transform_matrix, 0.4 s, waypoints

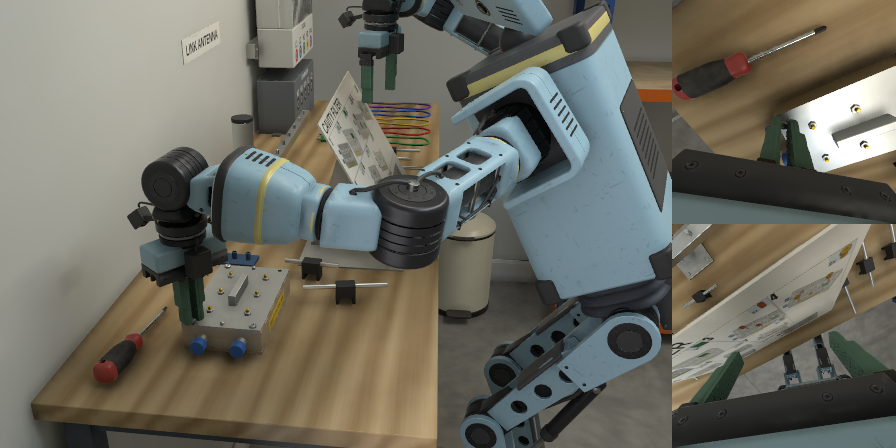R 379 52 1134, 0 0 -100, 0 -100 0, 110. L 419 659 937, 0 0 -100, -36 -93 0, 9. Base. Camera -149 1353 1468, 40 -82 -41, -90 -43 -1
right matrix: 1.000 0.000 0.001 0.379 0.000 -1.000 0.000 0.052 0.001 0.000 -1.000 1.134; gripper: 0.110
left matrix: 0.933 -0.360 -0.002 0.419 -0.360 -0.933 -0.003 0.659 -0.001 0.003 -1.000 0.937; gripper: 0.009
base: 0.000 0.000 0.000

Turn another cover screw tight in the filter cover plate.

left matrix: 0.248 -0.969 0.004 0.418 -0.969 -0.248 -0.002 0.659 0.003 -0.003 -1.000 0.937; gripper: 0.000
